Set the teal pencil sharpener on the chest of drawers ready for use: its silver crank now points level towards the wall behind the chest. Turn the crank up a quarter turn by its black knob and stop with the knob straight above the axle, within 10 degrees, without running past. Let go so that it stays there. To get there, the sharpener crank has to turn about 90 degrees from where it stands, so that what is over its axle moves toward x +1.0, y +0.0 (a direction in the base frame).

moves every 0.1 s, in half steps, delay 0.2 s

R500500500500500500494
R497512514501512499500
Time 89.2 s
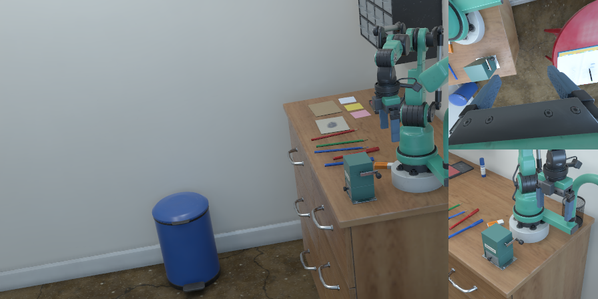C523 R571663614500600500507500400076

R490532535504532499486
R484550557507552499500
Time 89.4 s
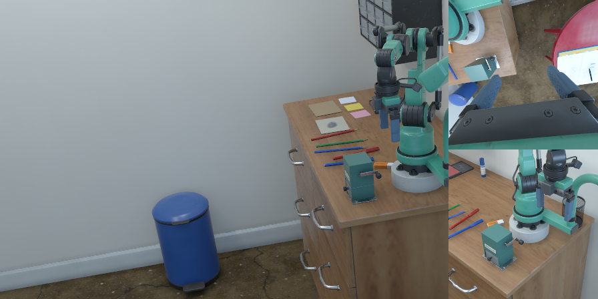C523 R571663614500600500507500400076

R482560567510566498490
R482568569513576498500
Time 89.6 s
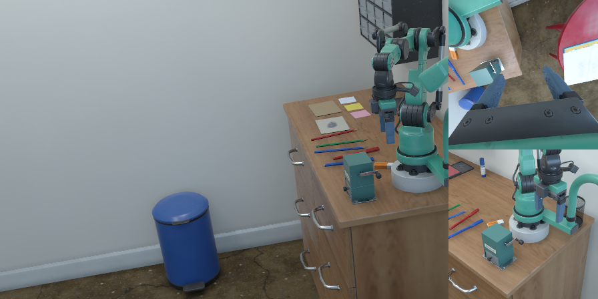C523 R570667619501600502492502400062

R485572569513584498490
R489572562513588498500
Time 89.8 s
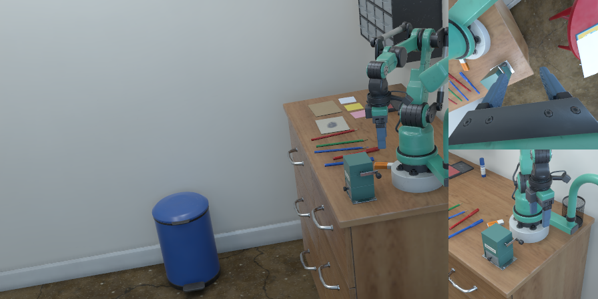C523 R568672624502600504475504403052

R493568552514588497491
R496562541514586497500
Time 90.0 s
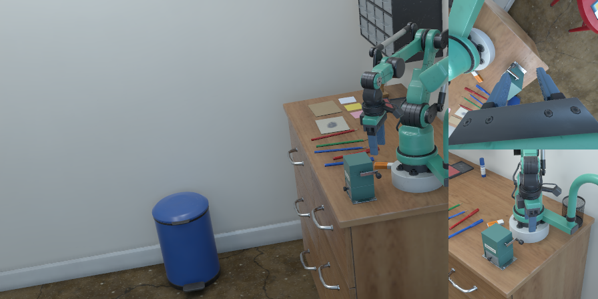C523 R567681633505600508441509420042

R499552530513582498495
R502544521511572500500
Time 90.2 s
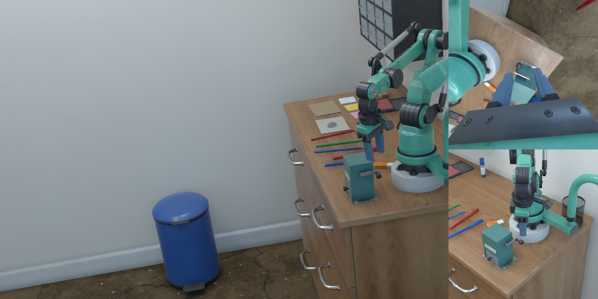C523 R566689638509599511419514443033

R503534511508558500500
R504524507507540499500
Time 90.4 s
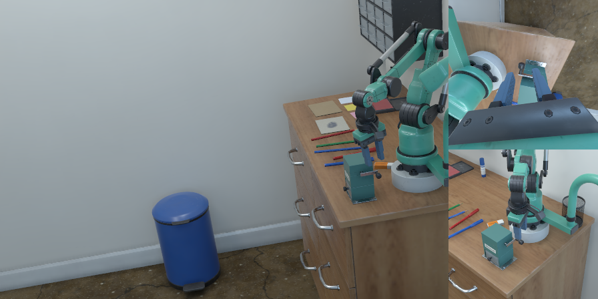C523 R566694641513598512407516468028

R501510501503518500500
R500502500500504500500
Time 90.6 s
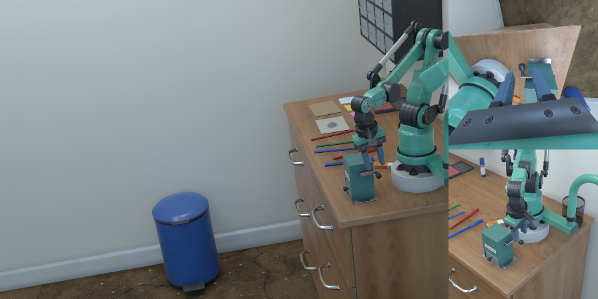C523 R566697642515598512403517484028

hold
hold
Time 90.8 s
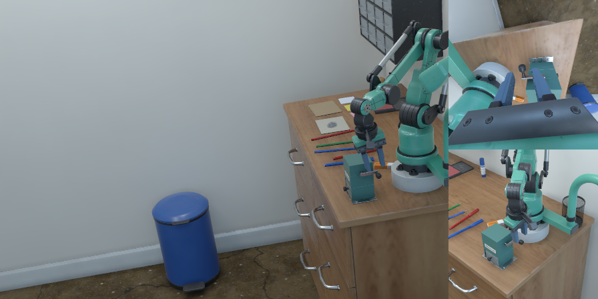C523 R566698642516598512402517492028

R503508500500500500500
R506522503
R507536507
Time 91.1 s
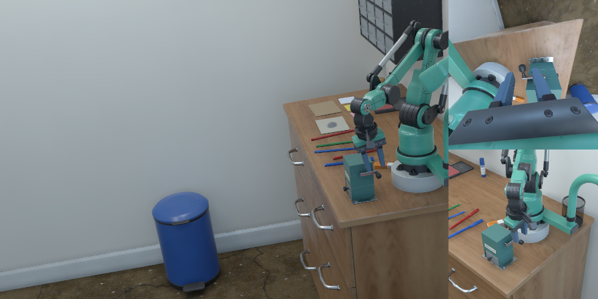C523 R566698642516598512402517492028

R509546508500502500500
R510544507
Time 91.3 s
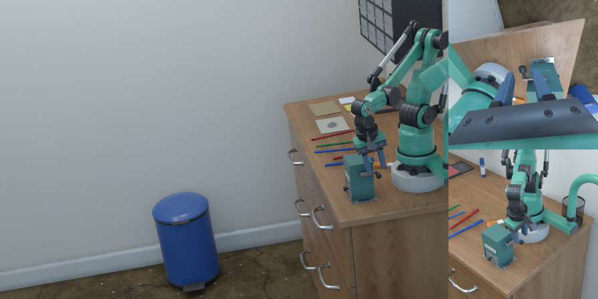C523 R567700642516598512402517492028

R509540506
R507528504
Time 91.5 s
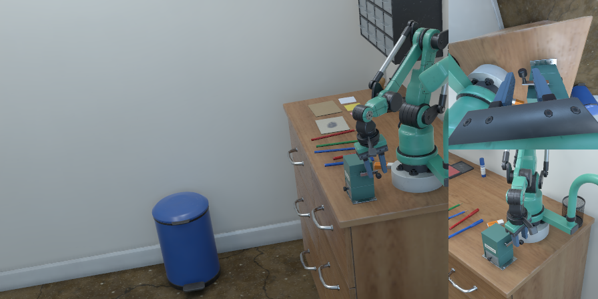C523 R568705643516598512402517492028

hold
hold
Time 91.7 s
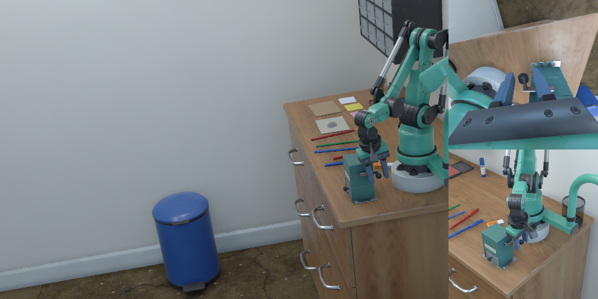C523 R569709644517598512402517493028

R500500500500500500484
hold
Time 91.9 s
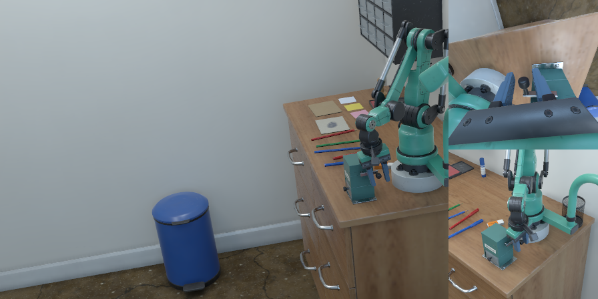C523 R569710644517598512402517493028

hold
hold
hold
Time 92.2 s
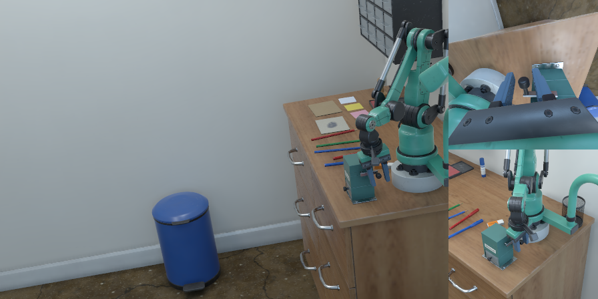C523 R569710644517598512402517493028

hold
hold
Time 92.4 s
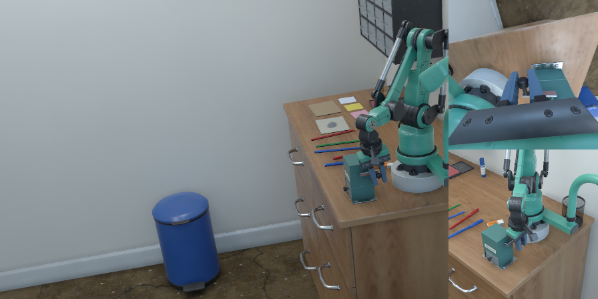C523 R569710644516598512402517493014

R500496500
R500490500
R497482500
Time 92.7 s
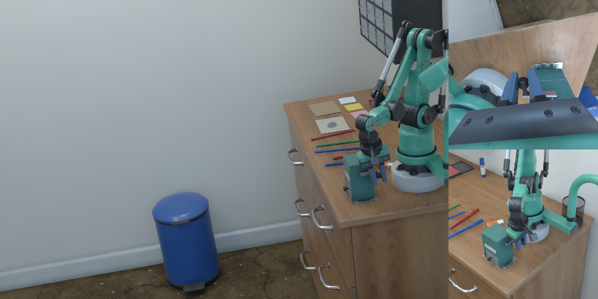C523 R569710644516598512402517493015

R494478500
R490476499
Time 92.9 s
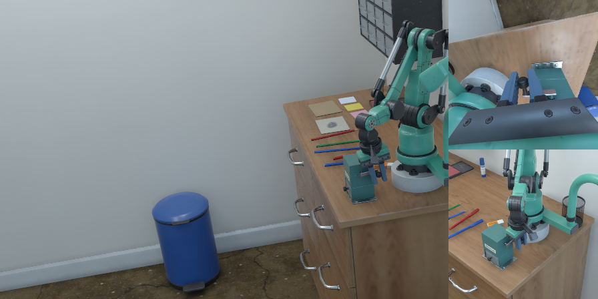C523 R569709644517598512402518493015

R487476499
R482478499
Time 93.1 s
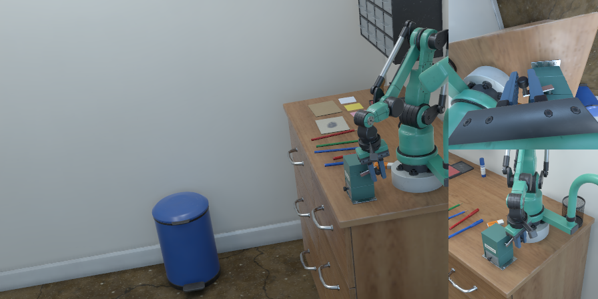C523 R569707644517598512402518493015

R476480499
R473486499
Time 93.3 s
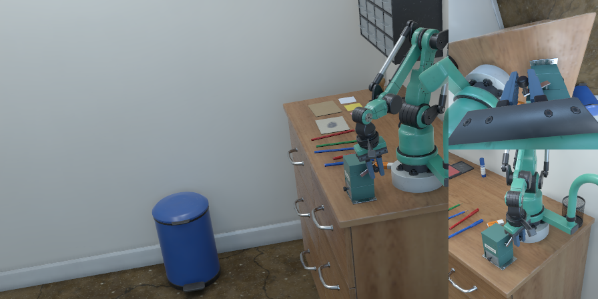C523 R567704644517598512402518493015

R473490499
R476496499
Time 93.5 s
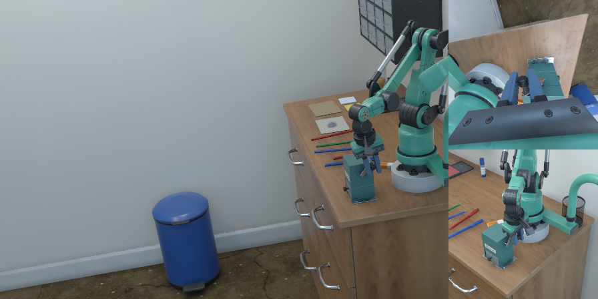C523 R565702644517598512402518493015

R479498499500500500519
R484500499
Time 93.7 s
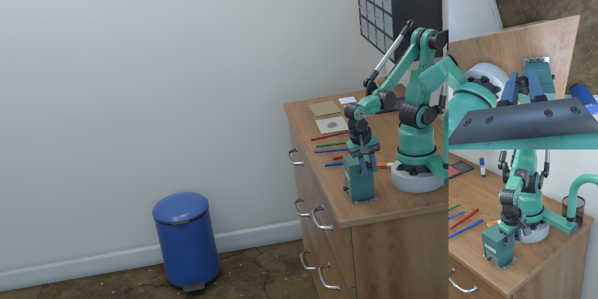C523 R563701644517598512402518493015

hold
hold
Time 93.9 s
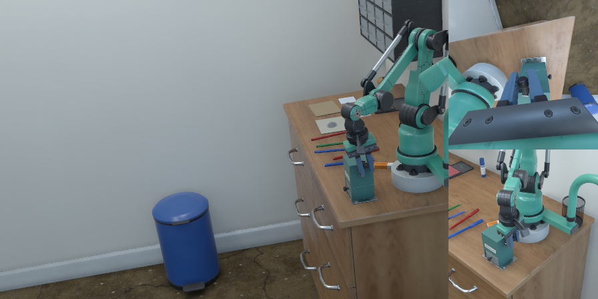C523 R560701644517598512402518493015

hold
R499486499
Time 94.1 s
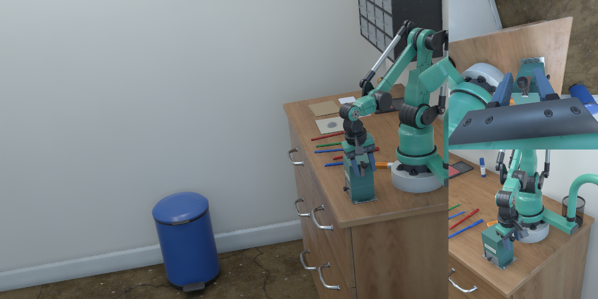C523 R560701644517598512402518493034

R494462494
R490440493
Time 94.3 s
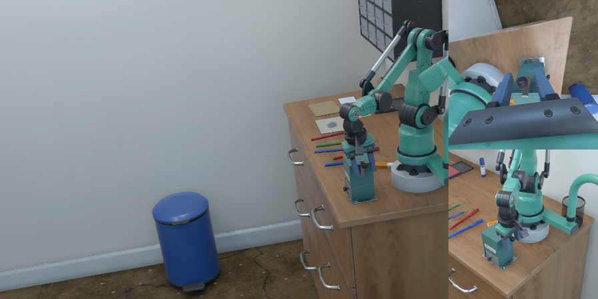C523 R560701644517598512402518493034

R489426492
R489424492
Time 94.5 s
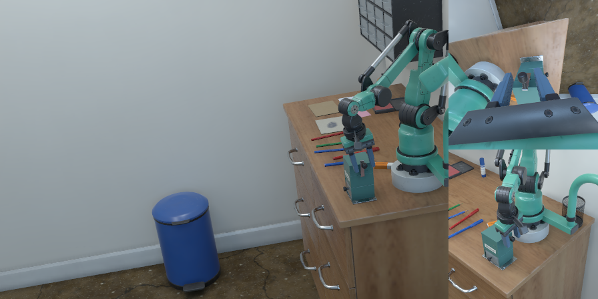C523 R559696643517598512402518493034

R489432492
R493454496
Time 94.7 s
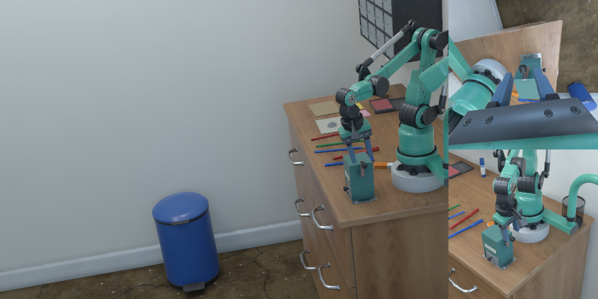C523 R558690642517598512402518493034

R497478497
hold
